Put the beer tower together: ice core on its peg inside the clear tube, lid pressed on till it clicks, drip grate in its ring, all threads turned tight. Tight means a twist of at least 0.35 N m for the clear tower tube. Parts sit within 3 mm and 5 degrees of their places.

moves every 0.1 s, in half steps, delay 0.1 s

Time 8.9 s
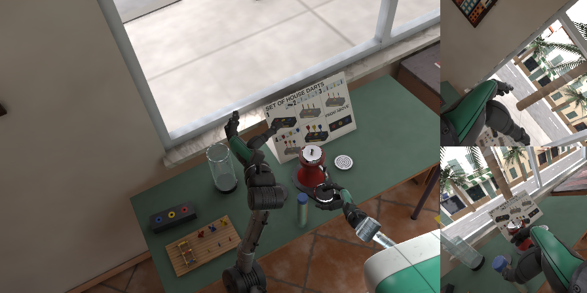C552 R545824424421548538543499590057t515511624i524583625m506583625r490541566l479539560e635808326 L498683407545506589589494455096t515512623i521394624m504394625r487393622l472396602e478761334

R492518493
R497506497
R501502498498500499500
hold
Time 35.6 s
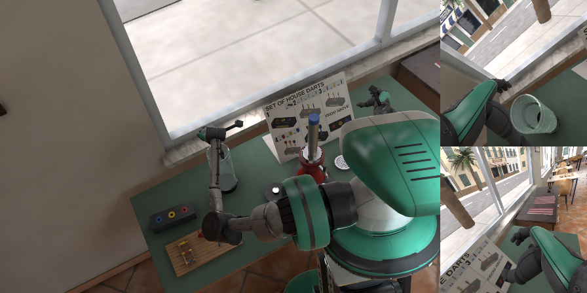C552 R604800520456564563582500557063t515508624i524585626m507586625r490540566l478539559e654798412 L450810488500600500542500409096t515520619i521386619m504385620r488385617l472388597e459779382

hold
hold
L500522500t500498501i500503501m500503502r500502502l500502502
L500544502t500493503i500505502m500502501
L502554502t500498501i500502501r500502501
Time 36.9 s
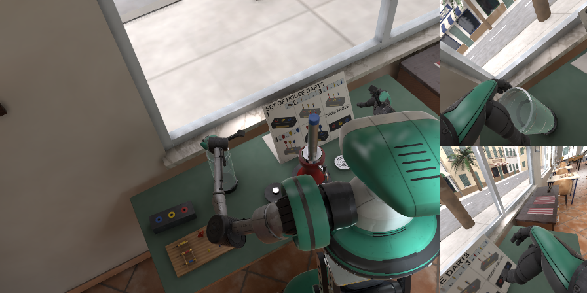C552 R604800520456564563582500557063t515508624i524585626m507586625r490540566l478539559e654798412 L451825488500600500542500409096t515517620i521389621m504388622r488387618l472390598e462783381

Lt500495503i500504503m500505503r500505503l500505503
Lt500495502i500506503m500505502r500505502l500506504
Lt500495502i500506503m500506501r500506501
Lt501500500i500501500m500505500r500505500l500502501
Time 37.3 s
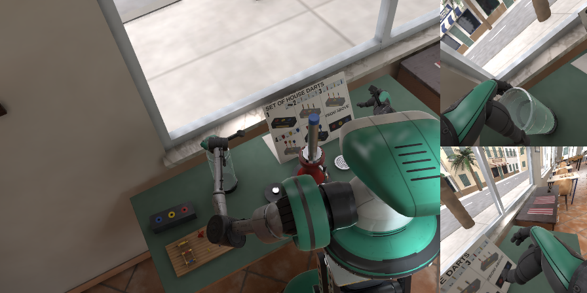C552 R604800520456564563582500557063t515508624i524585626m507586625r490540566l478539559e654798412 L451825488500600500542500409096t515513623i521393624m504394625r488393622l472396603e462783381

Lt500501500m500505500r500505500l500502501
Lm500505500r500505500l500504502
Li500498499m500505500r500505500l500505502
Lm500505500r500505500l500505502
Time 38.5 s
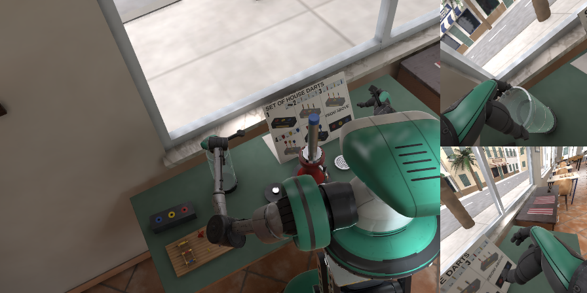C552 R604800520456564563582500557063t515508624i524585626m507586625r490540566l478539559e654798412 L450822488500600499542499409093t515505625i521394624m503399625r488402622l473402606e462782381

L502434498
L502442498
L502456500
L500478500
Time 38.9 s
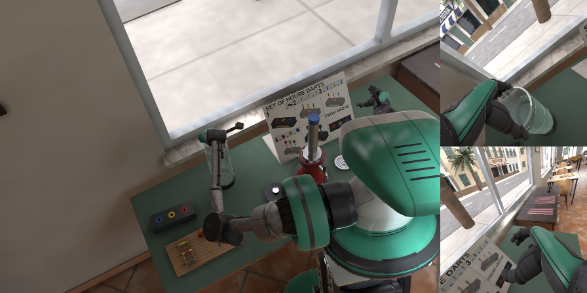C552 R604800520456564563582500557063t515508624i524585626m507586625r490540566l478539559e654798412 L450811488500600500542500409093t515505625i522394624m504399626r488403622l472402606e460779382

hold
hold
hold
hold
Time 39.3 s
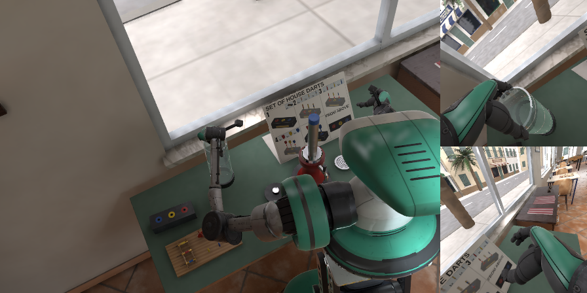C552 R603800520456564563582500557063t515508624i524585626m507586625r490540566l478539559e654798412 L450810488500600500542500409093t515505625i522394624m503399626r488403622l472402606e460779382

hold
L502494498
hold
Lt501455499l500501500
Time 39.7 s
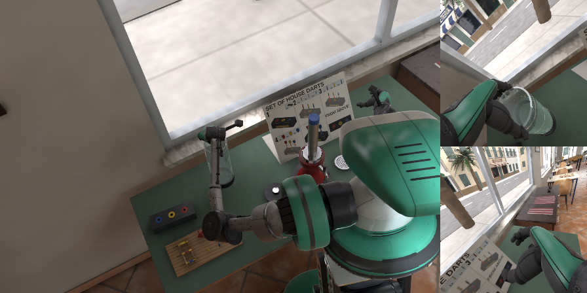C552 R604800520456564563582500557063t515508624i524585626m507586625r490540566l478539559e654798412 L451809488500600500542500409093t515505625i522394624m503399626r488403622l472402606e460779382

hold
hold
L516478499500506500500
L530456498500512500500
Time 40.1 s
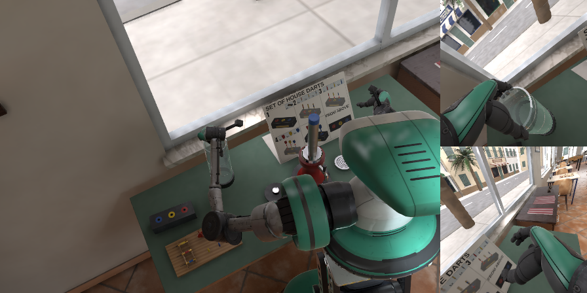C552 R604800520456564563582500557063t515508624i524585626m507586625r490540566l478539559e654798412 L451809488500600500542500409093t515505625i522394624m503399626r488403622l473403606e459779382

L544434499502518500500i498530505m502523499
L556422498500522500500
L560414498500524500500
L562412498500526498500
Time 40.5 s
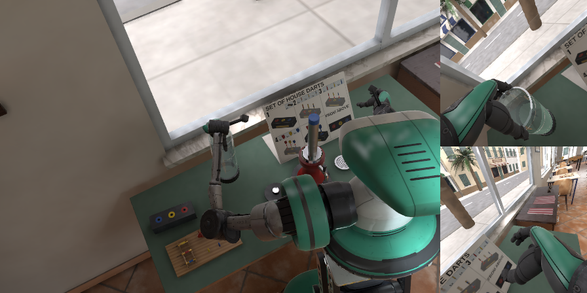C552 R604800520456564563582500557063t515508624i524585626m507586625r490540566l478539559e654798412 L461796488500600500529500404093t515505625i522394624m504399626r488403622l473403606e458776385

L562412498500526498500
L562412498500526498500t500456500i498531505
L562410498500526498500
L562410498500526498500
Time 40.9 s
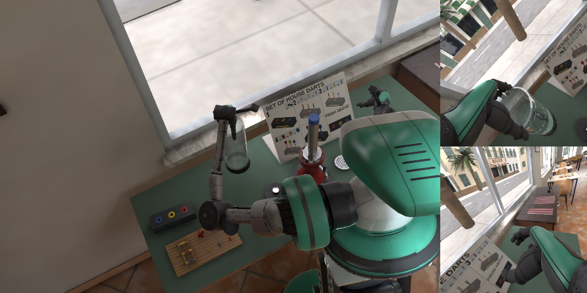C552 R604800520456564563582500557063t515508624i524585626m507586625r490540566l478539559e654798412 L474778487501600500510500401093t515505625i522395624m504400626r488403622l473403606e458771393

L562412498500526498500
L562412498500526498500
L562412498500526498500
L562410498500526498500
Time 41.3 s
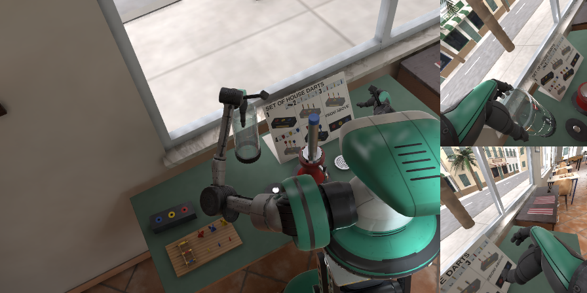C552 R604800520456564563582500557063t515508624i524585626m507586625r490540566l478539559e654798412 L487759487502600500491500400094t514506624i522396625m504400626r488403622l473403606e461765405

L564412498500526498500e509444549
L564410498502526500500t503455500i497529504e501430540
L560410498502526500500e500420534
L562410498500526498500e506420532
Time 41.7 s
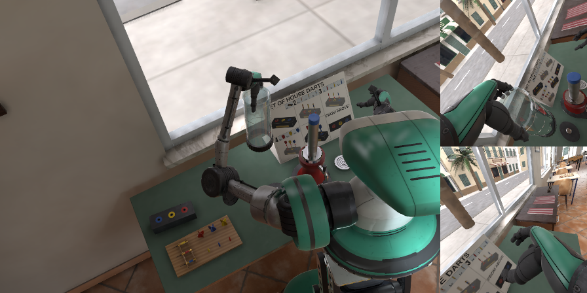C552 R604800520456564563582500557063t515508624i524585626m507586625r490540566l478539559e654798412 L500741487501600500472501404093t514506625i521396625m504400626r488403622l473403606e462751414

L562412498500526496500e512420531
L560412498502526496500e524432534
L558416498502524498500e524432526
L552424497502522498500e527438524
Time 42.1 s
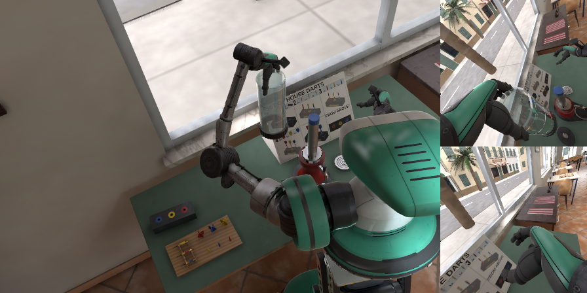C552 R604800520456564563582500557063t515508624i524585626m507586625r490540566l478539559e654798412 L513723486503600500454501411093t515506625i521396625m504400626r488403622l473403606e467735421

L538442496502516498500e525456520
L526462498500510500500e515470509
L514478499500506500500e504476500
L504488498e498488496
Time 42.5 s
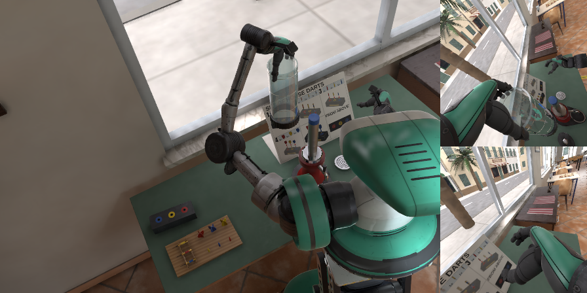C552 R604800520456564563582500557063t515508624i524585626m507586625r490540566l478539559e654798412 L521713486502600500445501416093t515506625i521396625m504400626r488403622l473403606e470727424

Le496494496
hold
hold
hold
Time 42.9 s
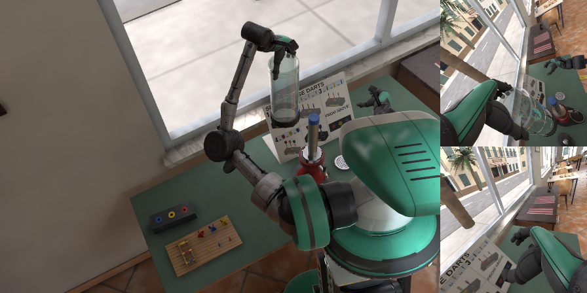C552 R603800520456564563582500557063t515508624i524585626m507586625r490540566l478539559e654798412 L521712486503600500445502417093t515506625i521396625m504400626r488403622l473403606e470727423

hold
hold
L524496502
L548496501
L574496503t501456500i498529504
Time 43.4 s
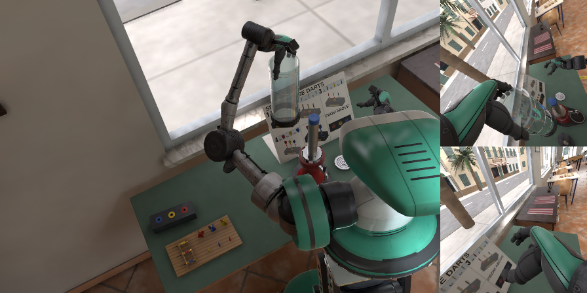C552 R603800520456564563582500557063t515508624i524585626m507586625r490540566l478539559e654798412 L524712486503600500445502417093t515506625i521396625m504400626r488403622l473403606e472726425

L588496504
L590498504
L580504503
L556518502
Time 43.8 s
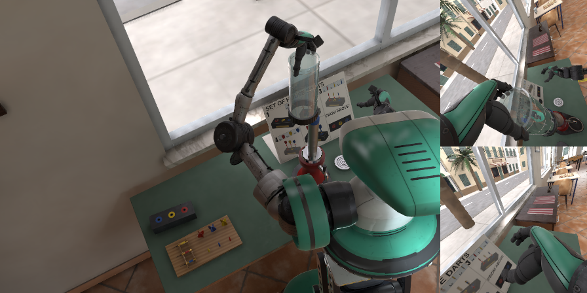C552 R604800520456564563582500557063t515508624i524585626m507586625r490540566l478539559e654798412 L541713487502600500445501417093t515506625i521396625m504400626r488403622l473403606e481724430

L532534500500496498500
L512548499500484498500
L502556500500474500500
L500562498500468500500e477524488
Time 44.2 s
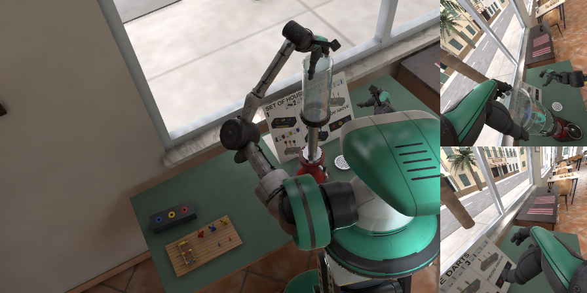C552 R604800520456564563582500557063t515508624i524585626m507586625r490540566l478539559e654798412 L548721488503600500451502413093t515506625i521396625m504400626r488403622l473403606e480730431

L500564498500464500500
L500568498500464500500t500457501m502522499
L500568500500464500500
L500568500498464500500
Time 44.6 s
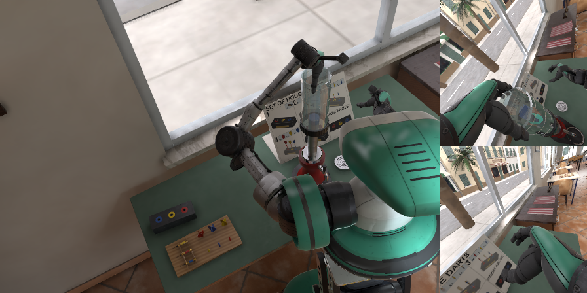C552 R604800520456564563582500557063t515508624i524585626m507586625r490540566l478539559e654798412 L548736488503600501475502403093t515507625i521397625m504401626r488403622l473403606e476735429

L500568500498464500500
L502568500500464500500
L502568498500464502500
L500568498500464502500
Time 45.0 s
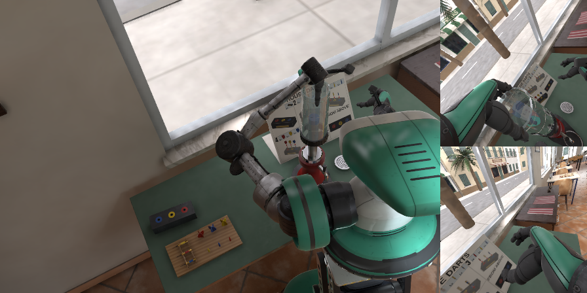C552 R604800520456564563582500557063t515508624i524585626m507586625r490540566l478539559e654798412 L547751488503600502502502400093t514507624i521397625m504401626r488403622l473403606e477741429

L500566500500464500500
L500562500498466500500
L502556498498470500500
L502542498500478500500
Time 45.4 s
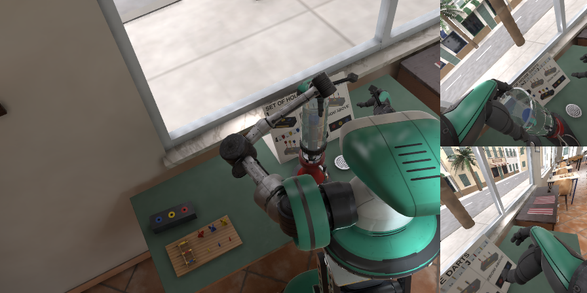C552 R604800520456564563582500557063t515508624i524585626m507586625r490540566l478539559e654798412 L547765488502600502527501404093t514507624i521397625m504401626r488403622l473403606e480747429

L500528498500486500500
L500512498500492500500t502456501e504498502
L500504500
hold
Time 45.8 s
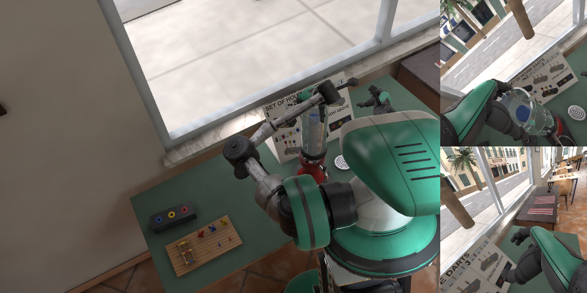C552 R604800520456564563582500557063t515508624i524585626m507586625r490540566l478539559e654798412 L548771488502600502536501407093t514507624i521397625m504401626r488403622l473403606e480748430

hold
L500496498
hold
hold
